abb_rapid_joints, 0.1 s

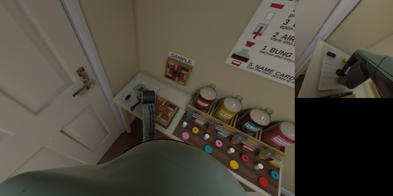R joints -23 6 115 9 -76 -27, 556 251 73, 22 -4 -97, 66 75 12, 7, tips 19 37 149, 21 73 150, 8 52 78, -13 49 70. Torso joints 552. Base. Head 21 55. Camera 97 26 802, 54 21 -82, 36 -93 0
MoveAbsJ [-23.5,5.7,114.8,9.1,-76.5,-27.0], vmax, fine, tool0;
g_MoveTo 6.7;
Set_thumb [19.5,37.0,148.8];
Set_index [21.0,73.4,150.3];
Set_middle [8.1,52.2,78.3];
Set_ring [-13.3,49.4,70.2];
Set_torso [552.2];
Set_base [0.0,0.0,0.0];
Set_head [21.3,54.9];

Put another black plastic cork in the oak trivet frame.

MoveAbsJ [-24.2,1.9,118.3,-2.2,-73.3,-13.6], vmax, fine, tool0;
g_MoveTo 0.0;
Set_thumb [20.3,45.5,146.8];
Set_index [22.0,65.4,148.2];
Set_middle [8.0,53.1,76.1];
Set_ring [-13.3,50.3,67.8];
Set_base [0.1,0.0,0.0];
